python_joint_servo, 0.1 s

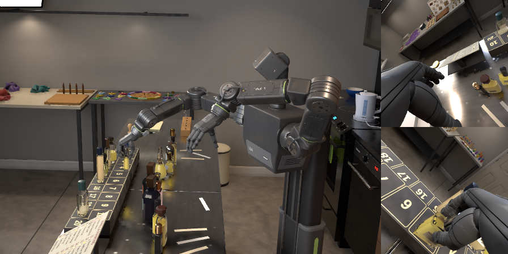R joints 104 74 -114 98 63 -52 53, 551 -431 1079, 0 0 -100, 96 -29 0, 17, tips 12 23 104, 19 53 106, 3 53 105, -10 53 102, -23 48 92. L joints -18 136 44 123 102 -61 66, 446 170 1308, 0 0 -100, -100 0 0, 81, tips 13 10 103, 18 -89 104, 3 -89 105, -11 -90 102, -24 -88 86. Torso joints 837. Base. Camera 1060 1531 1810, -37 -89 -28, -92 38 2
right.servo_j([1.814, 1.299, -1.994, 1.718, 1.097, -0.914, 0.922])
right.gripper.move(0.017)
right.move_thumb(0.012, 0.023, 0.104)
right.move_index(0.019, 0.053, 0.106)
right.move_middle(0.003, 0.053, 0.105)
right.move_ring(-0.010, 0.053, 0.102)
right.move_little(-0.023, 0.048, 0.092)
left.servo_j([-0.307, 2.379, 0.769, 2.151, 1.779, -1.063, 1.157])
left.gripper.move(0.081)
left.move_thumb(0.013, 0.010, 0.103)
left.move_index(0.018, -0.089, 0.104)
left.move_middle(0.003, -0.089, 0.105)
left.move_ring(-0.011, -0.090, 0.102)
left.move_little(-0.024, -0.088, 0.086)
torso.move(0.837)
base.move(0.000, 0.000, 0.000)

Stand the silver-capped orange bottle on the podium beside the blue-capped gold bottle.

right.servo_j([1.757, 1.117, -1.968, 1.498, 1.150, -0.878, 0.923])
right.gripper.move(0.002)
right.move_thumb(0.014, 0.047, 0.096)
right.move_index(0.017, 0.039, 0.100)
right.move_middle(0.003, 0.048, 0.103)
right.move_ring(-0.011, 0.050, 0.101)
left.servo_j([-0.310, 2.380, 0.768, 2.149, 1.778, -1.061, 1.156])
